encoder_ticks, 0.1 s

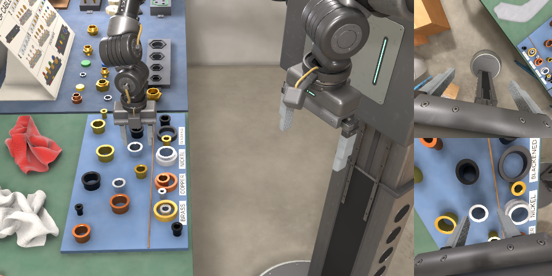R joints 79 65 -120 110 -53 -17 -106, 368 -447 64, 0 0 -100, -83 55 0, 57. L joints 133 23 -96 131 -70 36 -158, 363 135 465, 0 0 -100, 0 -100 0, 110. Torso joints 905. Camera 895 547 1020, -47 -60 -65, -80 60 2
2944,2790,688,3295,1444,1857,837,57,3558,2315,951,3544,1249,2458,253,110,905

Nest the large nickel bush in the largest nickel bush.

2945,2792,690,3277,1445,1868,819,57,3558,2316,951,3544,1249,2458,254,110,905
